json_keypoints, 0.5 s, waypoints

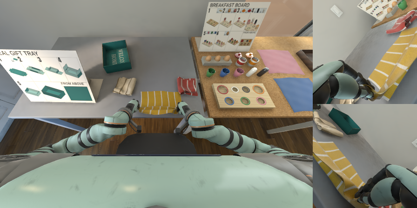R 302 -118 888, 20 7 -98, 96 20 21, 0, tips 10 39 104, 18 38 104, 3 42 106. L 313 104 888, 21 -4 -98, -95 21 -22, 0, tips 12 -38 105, 19 -44 106, 4 -40 105. Base. Head 0 60. Camera 95 0 1404, 43 0 -90, 0 -100 0
{"right": {"points": [278.2, -125.4, 1005.7, 292.5, -119.6, 886.3, 311.7, -115.5, 890.4], "thumb": [9.8, 39.0, 103.9], "index": [17.6, 37.9, 104.0], "middle": [2.8, 42.2, 106.2]}, "left": {"points": [288.1, 108.7, 1005.2, 304.0, 105.7, 885.8, 323.0, 101.5, 890.1], "thumb": [12.0, -38.5, 104.8], "index": [19.0, -44.0, 106.1], "middle": [4.2, -39.9, 104.9]}, "base": [0.0, 0.0, 0.000], "head": [0.000, 1.052]}

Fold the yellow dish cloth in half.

{"right": {"points": [239.2, -133.8, 989.6, 269.7, -123.8, 873.5, 287.6, -118.3, 880.4], "thumb": [17.2, 70.2, 85.0], "index": [14.7, 18.9, 92.4], "middle": [4.9, 29.2, 97.8]}, "left": {"points": [249.8, 116.7, 990.0, 279.9, 107.9, 873.8, 297.8, 102.1, 880.6], "thumb": [17.8, -73.1, 84.6], "index": [14.3, -17.9, 91.3], "middle": [4.2, -29.2, 98.2]}, "base": [0.0, -0.1, 0.000]}
